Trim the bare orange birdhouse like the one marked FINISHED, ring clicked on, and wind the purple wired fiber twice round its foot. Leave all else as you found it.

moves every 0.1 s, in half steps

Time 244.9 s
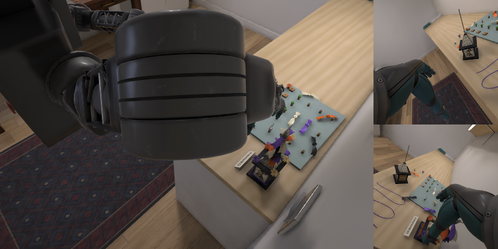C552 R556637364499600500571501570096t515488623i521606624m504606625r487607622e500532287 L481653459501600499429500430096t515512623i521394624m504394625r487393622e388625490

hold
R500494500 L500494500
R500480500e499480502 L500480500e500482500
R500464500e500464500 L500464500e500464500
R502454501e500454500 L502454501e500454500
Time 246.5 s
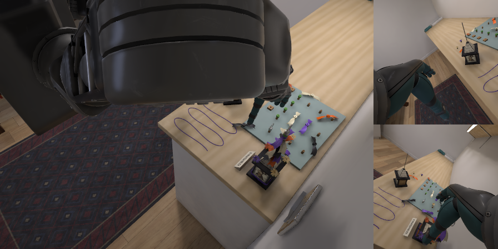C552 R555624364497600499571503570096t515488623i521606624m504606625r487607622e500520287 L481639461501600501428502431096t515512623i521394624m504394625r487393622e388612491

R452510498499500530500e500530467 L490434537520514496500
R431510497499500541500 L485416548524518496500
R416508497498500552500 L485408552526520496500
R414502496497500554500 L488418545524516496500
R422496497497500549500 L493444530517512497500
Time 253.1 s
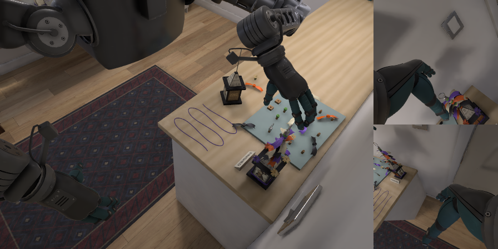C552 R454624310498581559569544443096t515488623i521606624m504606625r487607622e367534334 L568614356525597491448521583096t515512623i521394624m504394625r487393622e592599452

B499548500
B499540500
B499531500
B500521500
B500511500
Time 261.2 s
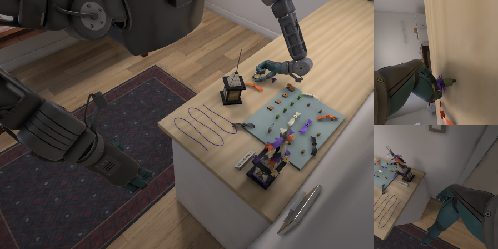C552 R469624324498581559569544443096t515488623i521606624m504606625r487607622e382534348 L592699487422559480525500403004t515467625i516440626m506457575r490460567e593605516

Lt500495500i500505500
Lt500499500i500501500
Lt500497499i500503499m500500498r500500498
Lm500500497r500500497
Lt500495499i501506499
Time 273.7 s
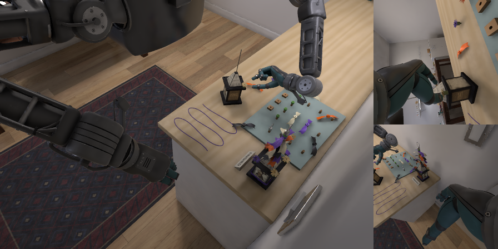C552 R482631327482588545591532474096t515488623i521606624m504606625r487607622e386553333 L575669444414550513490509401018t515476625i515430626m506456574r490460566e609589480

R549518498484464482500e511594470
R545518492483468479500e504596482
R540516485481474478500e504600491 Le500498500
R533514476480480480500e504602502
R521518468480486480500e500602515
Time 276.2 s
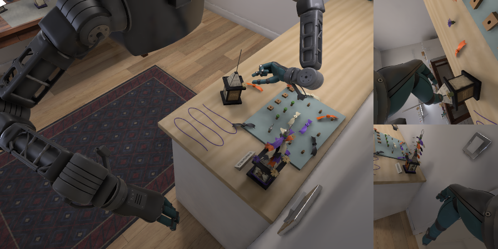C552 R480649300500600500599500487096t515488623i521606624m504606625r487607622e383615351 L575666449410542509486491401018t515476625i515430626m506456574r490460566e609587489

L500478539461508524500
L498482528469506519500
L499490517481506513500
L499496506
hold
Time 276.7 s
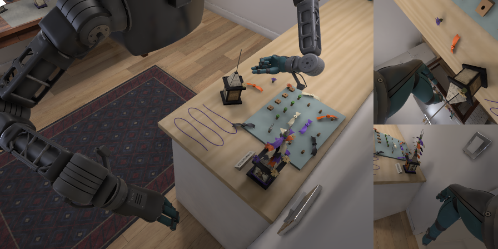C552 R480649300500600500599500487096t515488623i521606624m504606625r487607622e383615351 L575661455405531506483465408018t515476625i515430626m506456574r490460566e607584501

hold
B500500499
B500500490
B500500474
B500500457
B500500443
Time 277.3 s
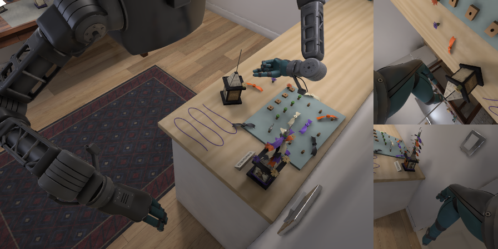C552 R471649301500600500598500481096t515488623i521606624m504606625r487607622e377615358 L576661448406531512477466409018t515476625i515430626m506456574r490460566e611584492

L500500500 B500500436
B500500435
B501500441
B501500452
B500500468
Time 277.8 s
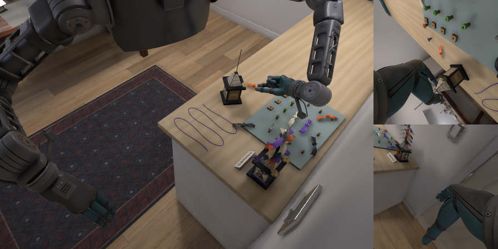C552 R440649305500600500591500459096t515488623i521606624m504606625r487607622e362615382 L575661426411531533457466416018t515476625i515430626m506456574r490460566e619584461

B499500486
hold
hold
hold
hold
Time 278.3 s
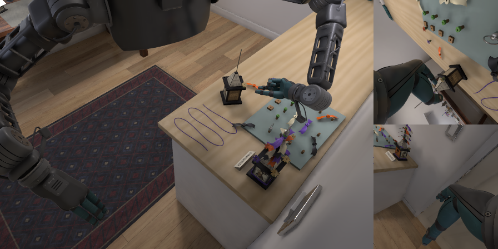C552 R437649307500600500590500457096t515488623i521606624m504606625r487607622e360615385 L575661424411531535455466417018t515476625i515430626m506456574r490460566e619584458

hold
hold
hold
L500504500495494502500t500502500i500499500
L503508499489486504500
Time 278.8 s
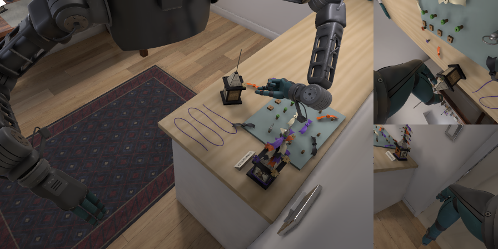C552 R437649307500600500590500457096t515488623i521606624m504606625r487607622e360615385 L575662424410531531458463417019t515477625i515430626m506456574r490460566e619584459

L504514500480474506500
L507522499469462510500
L507530499461450513500
L507532499458444514500
L507532499457442513500
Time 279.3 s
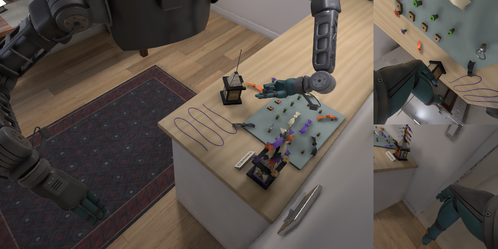C552 R437649307500600500590500457096t515488623i521606624m504606625r487607622e360615385 L577668422404524484497435424020t515478625i515429626m506456574r490460566e618582477

L507530499456440511500
L506524501457438502500
L508518501461436498500
L510510502467434490500
Re500500500 L514504504475434482500e461464577
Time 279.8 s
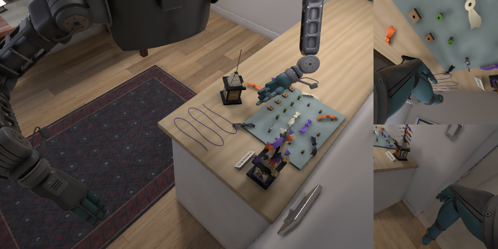C552 R437649307500600500590500457096t515488623i521606624m504606625r487607622e360615385 L581673420431511429528413459020t515478625i515429626m506456574r490460566e611575496

L518494504489436475500
L524488500504440476500
L532488493522452481500
L538490484535462490500
L543496473547470504500
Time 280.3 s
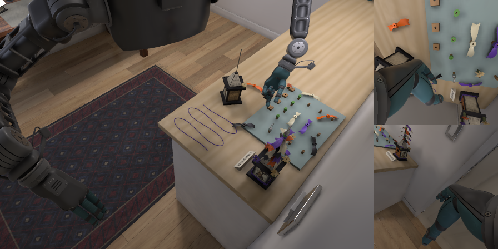C552 R437649307500600500590500457096t515488623i521606624m504606625r487607622e360615385 L591671417471533410531414459020t515478625i515429626m506456574r490460566e604564507

L546506466553476518500
L549518461555476529500
L549528454550474540500
L546536453544470549500
L543538454535464553500
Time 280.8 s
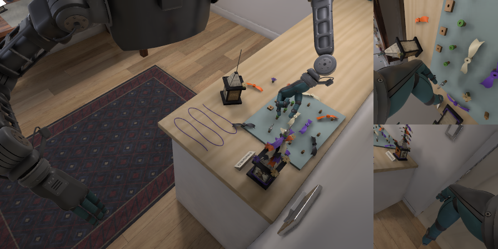C552 R437649307500600500590500457096t515488623i521606624m504606625r487607622e360615385 L603678407474560425567455441020t515478625i515429626m506456574r490460566e613575492

L538540460524458553500
L535542467516454551500
L530540477512456547500
L524534482508462536500
L517528488504472524500
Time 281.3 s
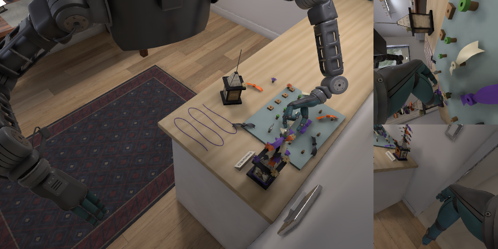C552 R437649307500600500590500457096t515488623i521606624m504606625r487607622e360615385 L611689400477559423595496468020t515478625i515429626m506456574r490460566e616591478

L510520493503484512500
L503510497500492504500
hold
L501502503500500500500
hold
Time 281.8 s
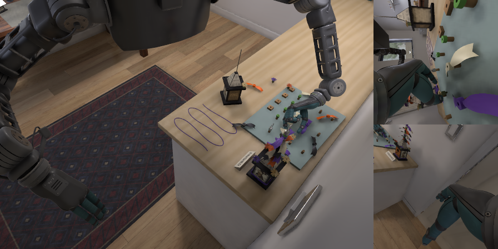C552 R437649307500600500590500457096t515488623i521606624m504606625r487607622e360615385 L612691399478559422596500473020t515478625i515429626m506456574r490460566e615594476

L500500500
hold
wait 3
L501506494
L500512485
L498518475
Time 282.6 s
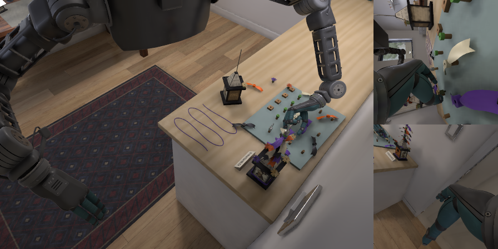C552 R437649307500600500590500457096t515488623i521606624m504606625r487607622e360615385 L613692397478559422596500473020t515478625i515429626m506456574r490460566e615595475

L497520472
L498516479
L500510487
hold
L499502497
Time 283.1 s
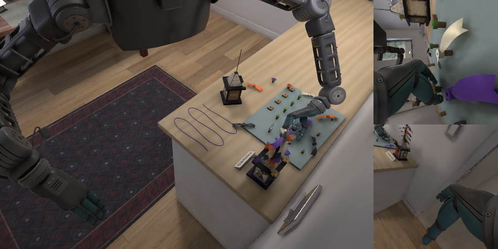C552 R437649307500600500590500457096t515488623i521606624m504606625r487607622e360615385 L612695393478559422596500473020t515478625i515429626m506456574r490460566e614599471

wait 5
L501498503t500493500i500506500
L502498505
Li500507500
L501500503t500494500i500507500
Lt500495500i500507500
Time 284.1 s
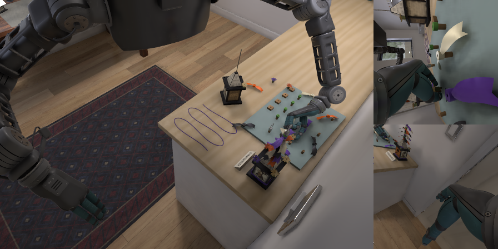C552 R437649307500600500590500457096t515488623i521606624m504606625r487607622e360615385 L612695394478559422596500473009t515471625i515436626m506456574r490460566e615599471

Lt500495500i500507500
Lt500494500i501507500
Lt500494500i501507500
Lt500494499i501507499
Lt500494499
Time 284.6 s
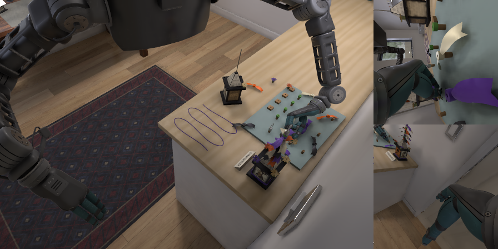C552 R437649307500600500590500457096t515488623i521606624m504606625r487607622e360615385 L612695394478559422596500473000t515462625i516447626m506456574r490460566e615599471

Lt500495499
Lt500498499i500504499m500500499r500500499
Lt500498499m500500498r500500498
Lm500500497
Li501504499r500500498
hold
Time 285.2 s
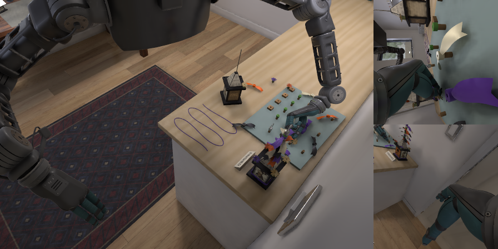C552 R437649307500600500590500457096t515488623i521606624m504606625r487607622e360615385 L612695394478559422596500473000t515461624i517450625m506456571r490460563e615599471

Lm500500499
L502496501r500500499
L501490503i500503499
L503482508
L504474515498500499500
L507468523497502497500
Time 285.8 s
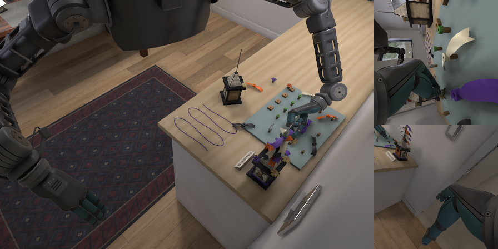C552 R437649307500600500590500457096t515488623i521606624m504606625r487607622e360615385 L613692395479559422596500473000t515461624i517450625m506456570r490460562e615596474

L505464527494506493500
L502466521484516486500
L498474510477526478500
L490482498468536468500
L487486490462542463500
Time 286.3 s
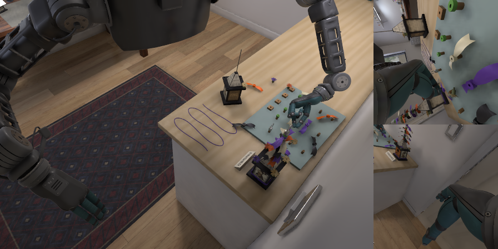C552 R437649307500600500590500457096t515488623i521606624m504606625r487607622e360615385 L613684399473550417588478458000t515461624i517450625m506456570r490460562e615589480

L484486486457546463500
L485486484457548465500
L484488486456548467500
L483488488452546470500
L485488489450544471500
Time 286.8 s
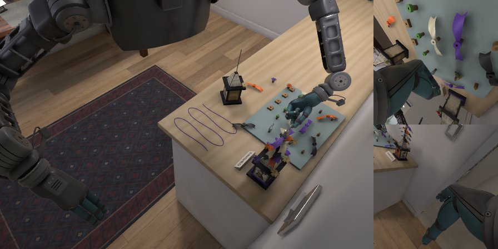C552 R437649307500600500590500457096t515488623i521606624m504606625r487607622e360615385 L607679395449528419551434445000t515461624i517450625m506456570r490460562e616588481

L485488489449544472500
L485490489445542475500
L487492490445542477500
L489494491443540476500e501504494
L491496491443540476500
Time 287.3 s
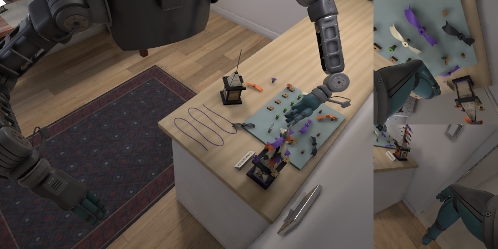C552 R437649307500600500590500457096t515488623i521606624m504606625r487607622e360615385 L603676393423507436514405473000t515461624i517450625m506456570r490460562e615589480

L491496491443540476500
L492498494443540476500
L494498495444540474500
L494498493446542473500
L496500494447546472500
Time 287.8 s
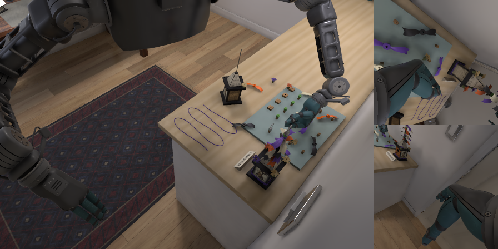C552 R437649307500600500590500457096t515488623i521606624m504606625r487607622e360615385 L600675393405502468490403524000t515461624i517450625m506456570r490460562e615593478

L498500495450546471500
L498500495452548470500
L498502495452548470500
L500502496452548470500i500502499e502508481
L501502498454548470500
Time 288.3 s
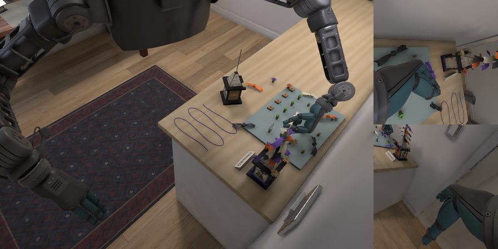C552 R437649307500600500590500457096t515488623i521606624m504606625r487607622e360614385 L600676393403525507487428568000t515461624i517450625m506456570r490460562e615596474

L502502496454548470500
L502504496452548470500t500496499
L503502497452548470500
L505502498453548468500m500500501r500500501
L508504497453548468500i500499500
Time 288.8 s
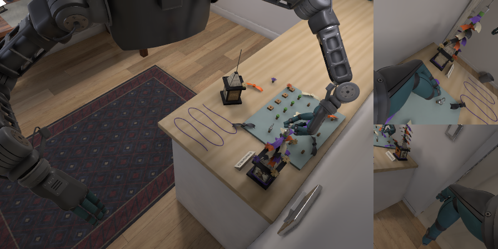C552 R437649307500600500590500457096t515488623i521606624m504606625r487607622e360614385 L601678393424559529508465593000t515463625i517451625m506456571r490460563e615597472

L509504495453548468500
L511506496453548468500e504492502
L511506494453546468500
L514506493455548469500t500496499
L514508493455548469500
